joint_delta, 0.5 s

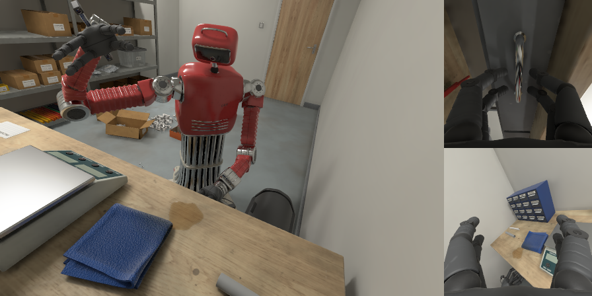R joints 58 75 20 128 -112 77 -33, 502 -429 481, 100 4 -7, 1 -91 -42, 126, tips 18 -74 147, 18 74 147, -18 74 147, -18 -74 147. L joints 47 -10 -38 77 -137 22 -30, 678 -236 50, 61 -79 -2, 1 -1 100, 35, tips 18 26 147, 18 -25 147, -18 -25 147, -18 25 147. Torso joints 198. Camera 1092 -345 578, -78 35 -52, 34 93 12

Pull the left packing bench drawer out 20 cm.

L500500500500500500500489t500494500i500505500m500505500r500495500
